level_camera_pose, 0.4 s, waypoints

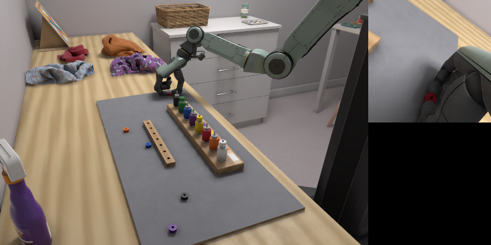R -61 506 1147, 1 100 -5, -96 -1 -28, 5, tips 22 39 128, 24 73 129, 8 52 88, -13 49 78. Camera 512, 0 48 88, 100 0 0
R485626537501600495404499472005t500500500i500500500m500500500r500500500

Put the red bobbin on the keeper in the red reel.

R485625536501600495404499472000t500505499i501496499m500500493r500500496
